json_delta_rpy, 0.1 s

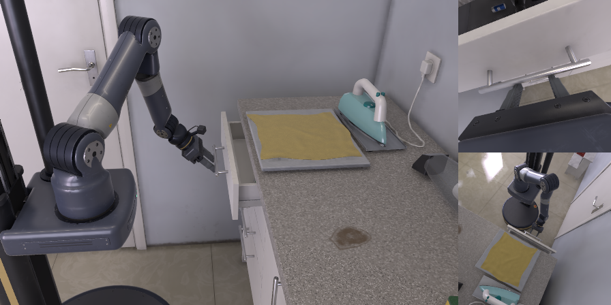R 413 344 22, 70 0 -72, 0 -100 0, 55. Camera 355 -882 821, 8 85 -52, 100 -9 1

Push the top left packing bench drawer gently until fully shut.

{"arm": {"position": {"x": 11.2, "y": 0.1, "z": -0.1}}}
